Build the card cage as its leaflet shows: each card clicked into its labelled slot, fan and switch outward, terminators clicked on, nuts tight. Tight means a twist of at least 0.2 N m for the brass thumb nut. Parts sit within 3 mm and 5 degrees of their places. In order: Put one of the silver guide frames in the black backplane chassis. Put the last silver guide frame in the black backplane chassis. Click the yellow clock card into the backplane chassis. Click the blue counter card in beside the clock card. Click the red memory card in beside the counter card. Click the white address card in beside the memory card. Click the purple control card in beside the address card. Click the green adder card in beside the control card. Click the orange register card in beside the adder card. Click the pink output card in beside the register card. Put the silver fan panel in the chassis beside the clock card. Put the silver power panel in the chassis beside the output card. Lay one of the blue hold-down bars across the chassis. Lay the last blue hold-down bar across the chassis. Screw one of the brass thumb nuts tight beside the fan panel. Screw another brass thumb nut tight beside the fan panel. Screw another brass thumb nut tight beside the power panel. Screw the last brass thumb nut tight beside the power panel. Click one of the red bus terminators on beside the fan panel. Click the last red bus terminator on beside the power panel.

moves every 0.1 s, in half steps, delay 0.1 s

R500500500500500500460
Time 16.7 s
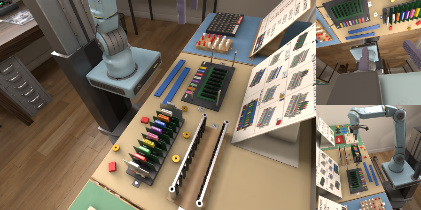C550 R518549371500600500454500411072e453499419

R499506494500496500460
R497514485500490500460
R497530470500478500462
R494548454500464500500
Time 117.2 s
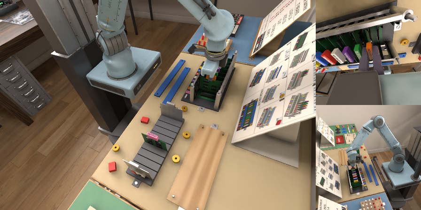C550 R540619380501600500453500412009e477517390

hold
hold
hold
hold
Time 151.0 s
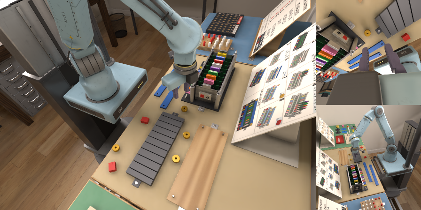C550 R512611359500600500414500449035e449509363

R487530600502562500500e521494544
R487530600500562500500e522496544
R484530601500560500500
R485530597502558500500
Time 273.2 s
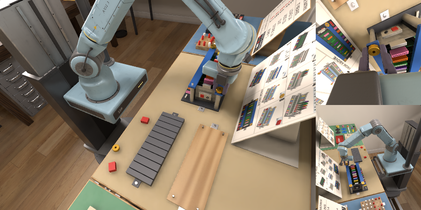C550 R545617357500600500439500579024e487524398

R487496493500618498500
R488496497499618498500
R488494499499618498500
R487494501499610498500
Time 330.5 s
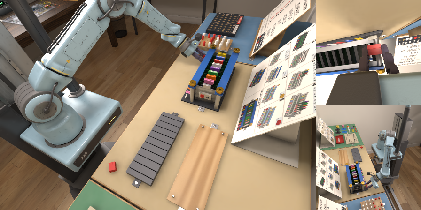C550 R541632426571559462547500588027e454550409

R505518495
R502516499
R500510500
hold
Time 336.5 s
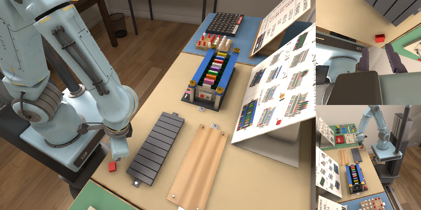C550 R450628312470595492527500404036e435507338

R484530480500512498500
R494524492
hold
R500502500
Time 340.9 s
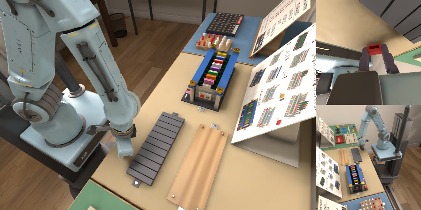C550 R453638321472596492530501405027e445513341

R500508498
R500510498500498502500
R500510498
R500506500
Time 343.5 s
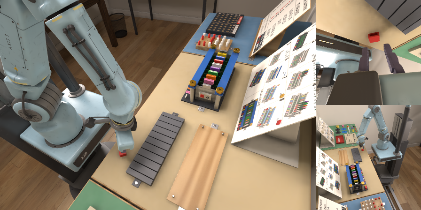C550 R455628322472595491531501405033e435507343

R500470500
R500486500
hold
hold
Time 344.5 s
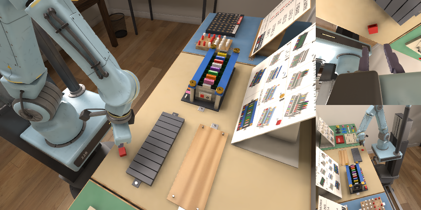C550 R456621322472596491531501405033e429504344

B500547500
B501553500
B501555500
B500551500
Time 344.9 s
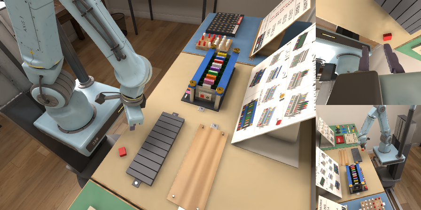C550 R465621339472596491531501405033e438504361

B500541500
B500529500
B500515500
hold
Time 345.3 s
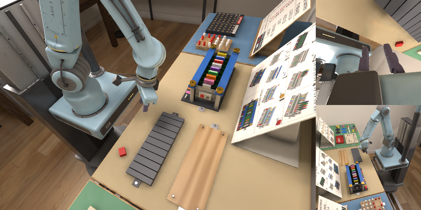C550 R474621357472595491531500405033e447504379

hold
hold
hold
hold
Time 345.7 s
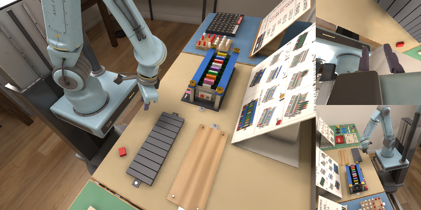C550 R474621357472595491531501405033e447504378

R495502495500510502503
R491502488499524506500
R483504477498546510500
R474508469499566514500
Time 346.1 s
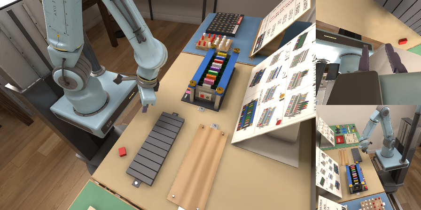C550 R472621355468595495519501402036e448505378

R468510462502580519500
R466510459504588519500
R465510457506596520500
R469510458510594517500
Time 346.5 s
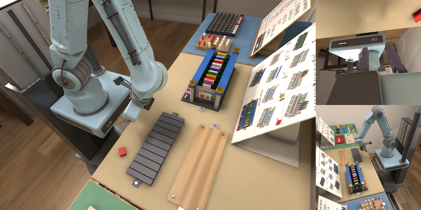C550 R464623346460588524449500414036e456510367

R469510458515596516500
R471510458518594512500
R473510459518594510500e505530419
R478510456519594507500e496530419
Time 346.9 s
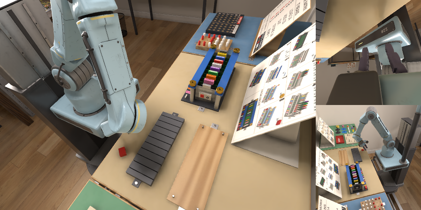C550 R458626337482580558405500470036e459516350

R480510454520592503500
R478510454521592499500
R478510452520594494500
R479508448519594490500
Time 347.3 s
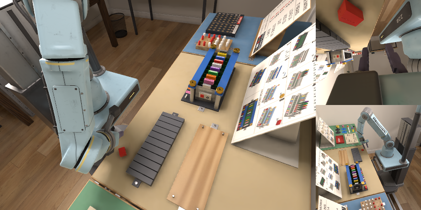C550 R454627327523570567405500532036e455521335

R480508446517592488500
R480510446513588487500e453526436
R484514453509578486500e464528444
R492520465507558489500
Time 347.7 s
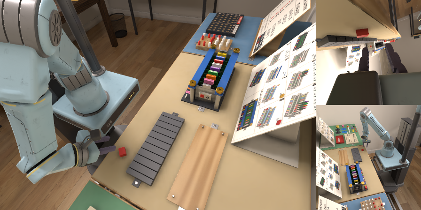C550 R450629315569559542448500585036e444526319

R501526480504534493500
R506526493501516496500
R504516499500506500500
hold
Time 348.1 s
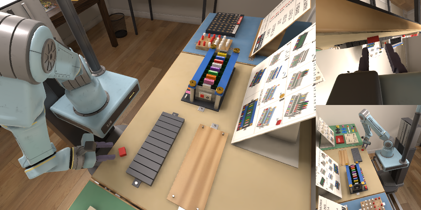C550 R450635311580554526469500595036e441533311

hold
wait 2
R508504500
R516510500499500498500
R524514504
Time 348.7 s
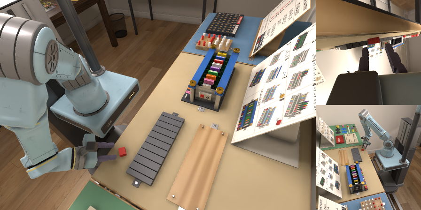C550 R451635311580554526469500595036e442533311

R525516506
R521514509
R514510509
hold
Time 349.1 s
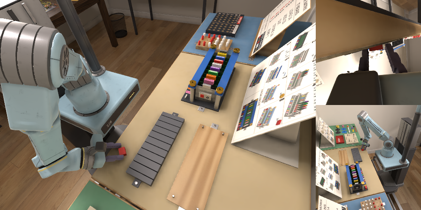C550 R456639313580554526469501595036e446536310

R501502502
hold
hold
R500500500500500500464
hold
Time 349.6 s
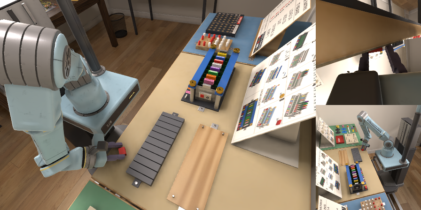C550 R456639313580554526469501595036e447537310

hold
hold
hold
hold
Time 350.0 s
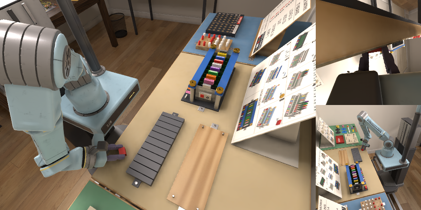C550 R456639313580554526469501595027e447537310

R500498500
R500486500
R500472500
R501460502500498502500
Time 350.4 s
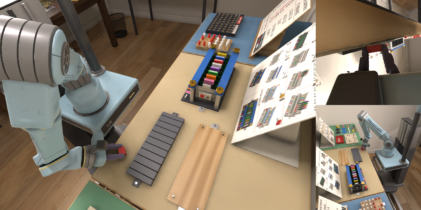C550 R456636313580554526469501595027e446534312

R504454507499494504500
R515464524495480511500
R524482538489466520500
R533494553483454527500
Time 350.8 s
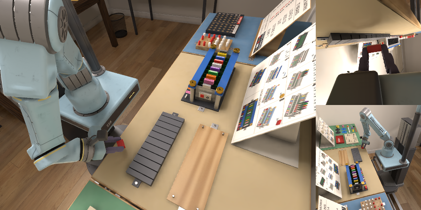C550 R460628318570562535455501589027e449524326

R535500560481448530500
R537502560476446531500
R538502558473446527500
R536502556472446522500
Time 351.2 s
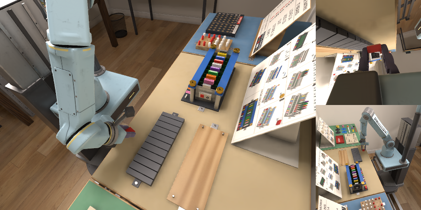C550 R467629332538581544423501564027e460517348

R539502554469446519500
R539500552467448517500e514484606
R541500553466446515500
R543500555463444510500
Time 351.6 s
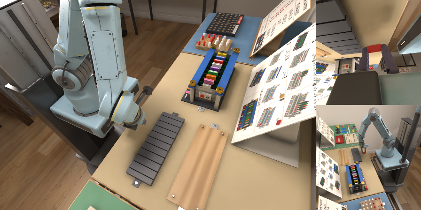C550 R476629343510594532404500528027e463513371

R543498553462444505500
R543498553463446502500
R547498552464444498500
R547498552464444494500
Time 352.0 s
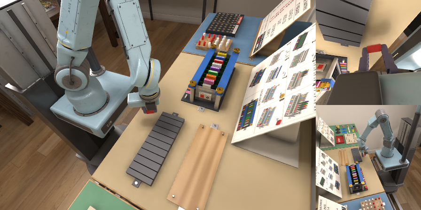C550 R484629354500600508400500490027e461511387

R549496553463446489500
R551496555464446485500
R553496556467444482500
R553496556470444479500
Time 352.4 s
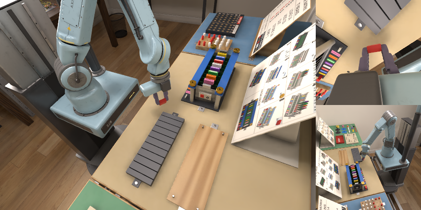C550 R495628365510598483413500450027e456511403

R554494558471444475500
R553494556475448474500
R551498553479450475500
R548508534486464480500
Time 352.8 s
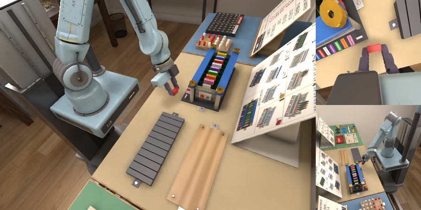C550 R507628377537589473441500420027e453511411

R542520512493478486500
R534524496497490493500
R523520489
R512512493
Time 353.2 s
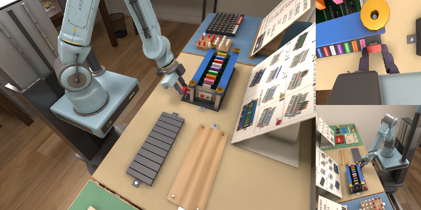C550 R515632380548584475453500412027e459514408

hold
hold
hold
hold
hold
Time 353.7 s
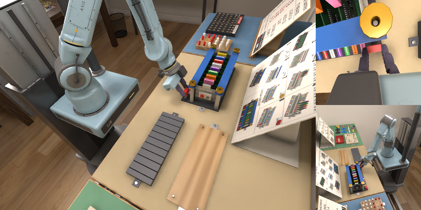C550 R516633379548584475453500412027e462515407

R500510500
R501520502
R501522502
R500518500
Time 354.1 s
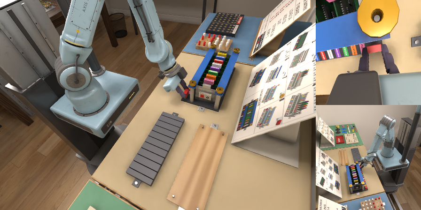C550 R517635379548584474453500412027e464517407

R498512500502498500500
R500504500
R500500500500500500500
hold
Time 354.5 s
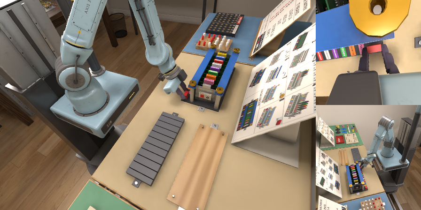C550 R517637379548584476453501412027e467518405

hold
R500506500
R500514500
R500518500
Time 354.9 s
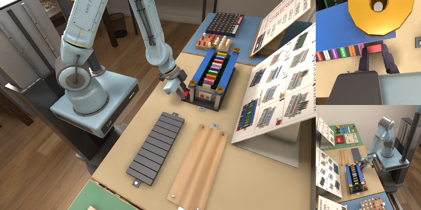C550 R517638379548584475453501412027e467519406

R500524500
R500524500
hold
hold
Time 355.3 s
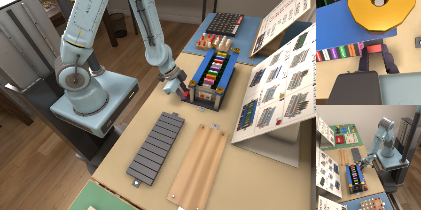C550 R517638379549583474453500412027e468519407

R500518500
R500510500
R500504500
R500498500
R500496500
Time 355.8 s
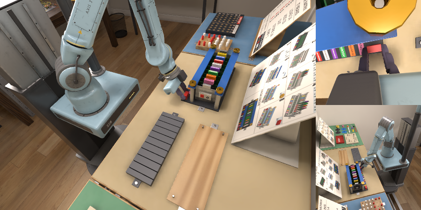C550 R517638379548584475453500412027e467519406

hold
hold
R500496500500500500540
R500496500500500500540
R498498500502500500540
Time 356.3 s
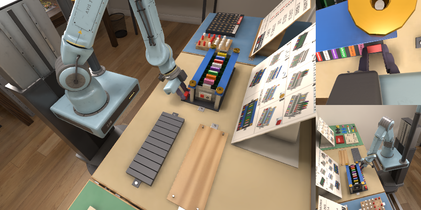C550 R517638379548584475453500412035e467518406

R498500500502500500530
hold
hold
hold
